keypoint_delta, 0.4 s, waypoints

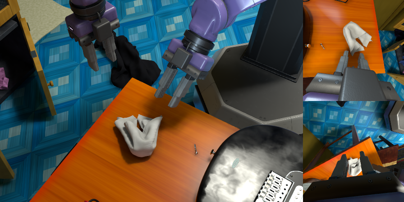R -99 642 588, 12 98 -13, 78 -1 62, 36. L 47 700 528, -44 73 -51, -75 0 66, 30. Camera 1480, 1 80 59, 100 -2 0

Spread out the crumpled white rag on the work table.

R500500500 L498557499476458474476458474
